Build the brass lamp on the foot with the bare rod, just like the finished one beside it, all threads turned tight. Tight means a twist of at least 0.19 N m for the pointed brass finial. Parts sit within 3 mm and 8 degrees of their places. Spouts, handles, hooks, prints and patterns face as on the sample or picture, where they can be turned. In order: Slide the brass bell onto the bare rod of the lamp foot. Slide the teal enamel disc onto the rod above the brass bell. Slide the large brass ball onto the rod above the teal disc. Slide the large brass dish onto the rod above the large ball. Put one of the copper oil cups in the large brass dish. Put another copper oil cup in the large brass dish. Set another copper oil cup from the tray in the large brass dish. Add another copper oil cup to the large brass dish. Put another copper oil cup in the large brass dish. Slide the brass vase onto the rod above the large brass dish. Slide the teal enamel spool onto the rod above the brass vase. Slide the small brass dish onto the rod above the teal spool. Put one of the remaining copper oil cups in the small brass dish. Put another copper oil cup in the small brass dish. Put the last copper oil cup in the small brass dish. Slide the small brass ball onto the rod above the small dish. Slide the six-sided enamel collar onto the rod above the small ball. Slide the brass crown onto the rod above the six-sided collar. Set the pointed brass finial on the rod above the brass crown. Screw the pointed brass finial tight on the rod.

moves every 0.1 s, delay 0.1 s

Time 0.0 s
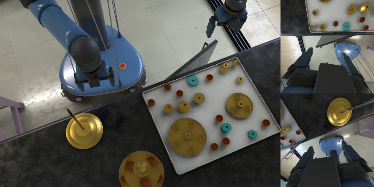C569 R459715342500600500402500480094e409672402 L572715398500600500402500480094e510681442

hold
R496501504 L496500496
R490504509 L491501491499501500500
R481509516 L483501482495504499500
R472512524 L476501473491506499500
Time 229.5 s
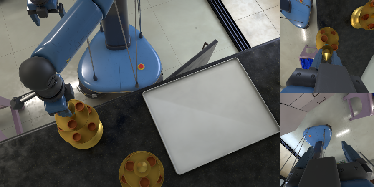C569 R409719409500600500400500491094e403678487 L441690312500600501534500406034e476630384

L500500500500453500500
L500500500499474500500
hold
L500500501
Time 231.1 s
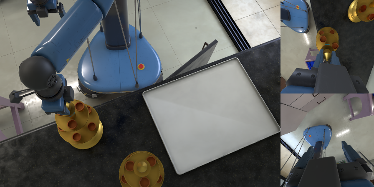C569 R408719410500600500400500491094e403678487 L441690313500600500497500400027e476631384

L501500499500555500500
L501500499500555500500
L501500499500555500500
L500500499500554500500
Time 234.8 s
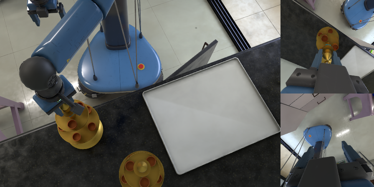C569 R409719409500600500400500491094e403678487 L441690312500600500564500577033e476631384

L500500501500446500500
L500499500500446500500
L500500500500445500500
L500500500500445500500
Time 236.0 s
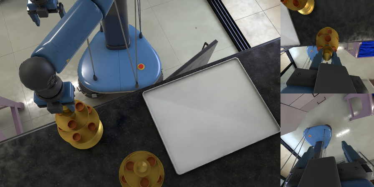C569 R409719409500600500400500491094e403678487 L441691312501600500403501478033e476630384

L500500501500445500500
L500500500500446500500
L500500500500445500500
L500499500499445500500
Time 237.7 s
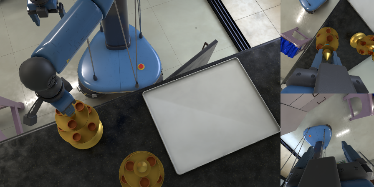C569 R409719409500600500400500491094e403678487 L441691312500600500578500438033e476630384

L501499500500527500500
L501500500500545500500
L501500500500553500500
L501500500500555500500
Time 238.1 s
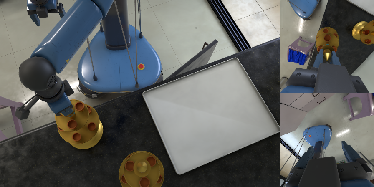C569 R408719409500600500400500491094e403678487 L441691312500600500548500412027e476630384

L501500499500555500500
L501499499500555500500
L501499499500555500500
L501499499500555500500
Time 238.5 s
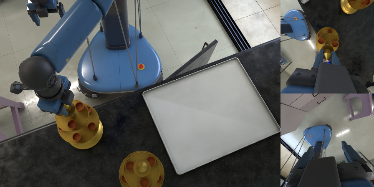C569 R408719410500600500400500491094e403678487 L441691313500600500468500405027e476631384

L501500499500554500500
L501500498500555500500
L500500498500555500500
L500500498500555500500
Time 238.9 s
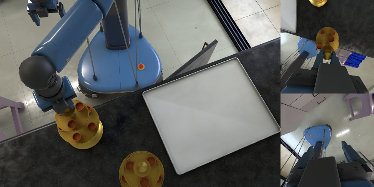C569 R409719410500600500400500491094e403678487 L441691313500600500408500460027e476631384

L500500498500555500500
L500500498500555500500
L500500498500555500500
L500499498500554500500
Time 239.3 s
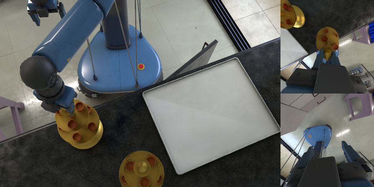C569 R409719410500600500400500491094e403678487 L441691313500600500409500541027e476631384

L499499498500555500500
L499500498500555500500
L499500499500555500500
L499500499500555500500
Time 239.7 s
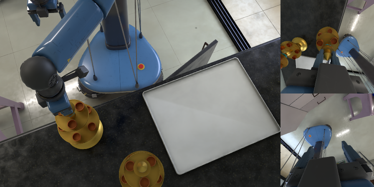C569 R409719410500600500400500491094e403678487 L441691313500600500468500595027e476631384

L499500499500555500500
L499500499500555500500
L499500499500555500500
L499500500500555500500
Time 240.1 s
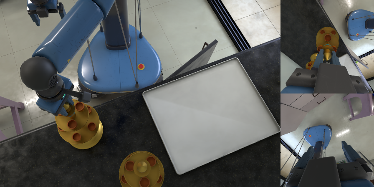C569 R409719410500600500400500491094e403678487 L441691312500600500548500588027e476631384

L499500500500555500500
L499500500500555500500
L499500500500555500500
L500500500500551500500
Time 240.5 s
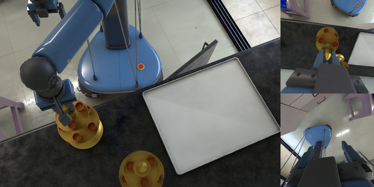C569 R409719409500600500400500491094e403678487 L441691312500600500597500523027e476631384

L500499500500532500500
L500499500500511500500
hold
hold
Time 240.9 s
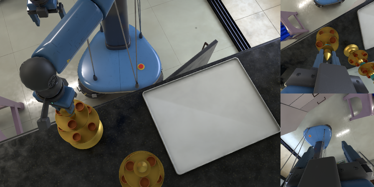C569 R409719409500600500400500491094e403678487 L441691312500600500597500475027e476631384

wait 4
L500499500500499500510
L500499500500498500506
L500499500500496500500
L500499500500491500500
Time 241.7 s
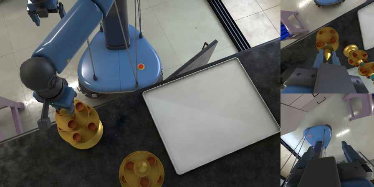C569 R409719409500600500400500491094e403678487 L441691312500600500597500477027e476631384

L500499500500473500500
L500500500500455500500
L500500500500447500500
L500500501500445500500
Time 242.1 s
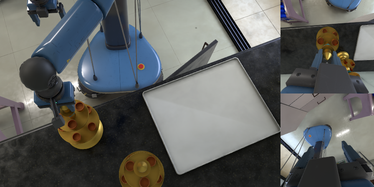C569 R409719409500600500400500491094e403678487 L441691312500600500597500525033e476630384

L500499501500445500500
L500500501500445500500
L500500500500445500500
L500500500500445500500
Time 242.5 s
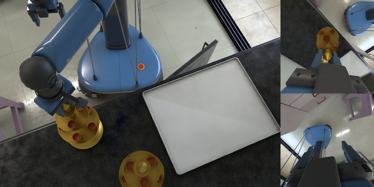C569 R409719409500600500400500491094e403678487 L441691312500600500547500589033e476631384

L500499500500446500500
L500500500501446500500
L500500500500445500500
L500499500500445500500
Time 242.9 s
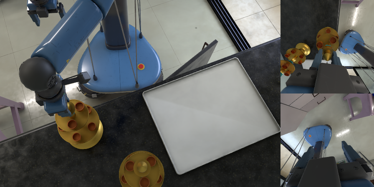C569 R409719409500600500400500491094e403678487 L441691312500600500467500594033e476630384

L500500501500445500500
L501499500500445500500
L500500501500445500500
L500500500500445500500
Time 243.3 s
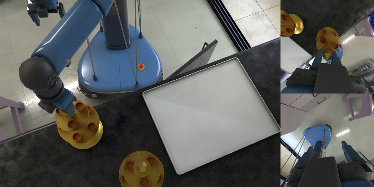C569 R409719409500600500400500491094e403678487 L441690312500600500408500539033e476630384

L500500500500445500500
L500499500500445500500
L500499500500446500500
L500500500500446500500
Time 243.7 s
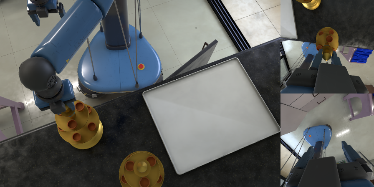C569 R409719409500600500400500491094e403678487 L441691312500600500409500458033e476630384

L500500500500445500500
L500499500500445500500
L500499500499445500500
L500500500499445500500
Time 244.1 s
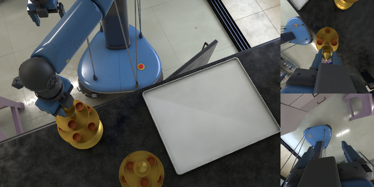C569 R409719409500600500400500491094e403678487 L441690312500600500470501405033e476629384

L500500501500445500500
L500500501500445500500
L500500500500445500500
L500500500500449500500
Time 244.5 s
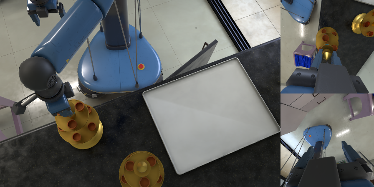C569 R409719409500600500400500491094e403678487 L441691312500600500550500414033e476630384

L500499500500468500500
hold
hold
hold
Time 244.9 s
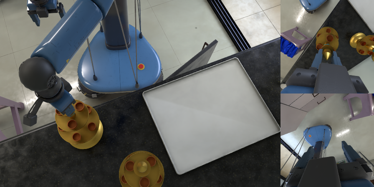C569 R409719409500600500400500491094e403678487 L441691312500600500579500439033e476630384

L500500500500501500489
L500500500500502500500
L500500500500504500500
L500499500500510500500
L501499500500527500500
